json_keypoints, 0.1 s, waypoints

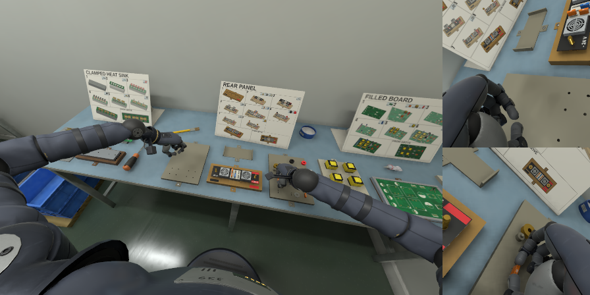R 498 -175 819, 0 0 -100, 100 7 0, 5, tips 18 31 106, 18 60 108, 7 43 69, -9 40 61, -21 40 56. L 501 296 893, 0 0 -100, -72 70 0, 0, tips 18 -37 106, 18 -57 108, 7 -43 74, -10 -40 66, -21 -39 59. Base. Camera 127 15 1426, 64 13 -76, 19 -98 0
{"right": {"points": [498.4, -174.8, 939.2, 485.5, -176.0, 819.2, 510.9, -174.2, 819.2], "thumb": [17.7, 31.3, 106.4], "index": [18.0, 60.2, 108.2], "middle": [6.7, 43.4, 69.3], "ring": [-9.5, 39.8, 61.2], "little": [-20.7, 39.7, 55.6]}, "left": {"points": [500.9, 295.4, 1013.4, 493.6, 302.5, 893.4, 508.0, 288.5, 893.3], "thumb": [17.6, -37.0, 106.5], "index": [18.4, -57.1, 108.3], "middle": [6.7, -43.4, 73.7], "ring": [-9.6, -40.1, 65.7], "little": [-21.1, -39.3, 59.4]}, "base": [0.0, 0.0, 0.000]}

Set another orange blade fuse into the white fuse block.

{"right": {"points": [498.1, -174.1, 952.9, 488.3, -175.7, 832.9, 508.3, -174.3, 832.9], "thumb": [17.5, 33.1, 104.8], "index": [18.6, 55.6, 106.1], "middle": [6.7, 43.4, 66.3], "ring": [-9.4, 40.8, 58.8], "little": [-20.7, 39.6, 53.6]}, "left": {"points": [501.3, 295.0, 1013.1, 493.8, 302.2, 893.2, 508.2, 288.3, 893.1], "thumb": [17.7, -37.2, 106.4], "index": [18.2, -57.3, 108.4], "middle": [6.7, -43.3, 73.8], "ring": [-9.7, -40.1, 65.2], "little": [-20.8, -38.9, 59.1]}, "base": [-0.1, 0.0, 0.000]}
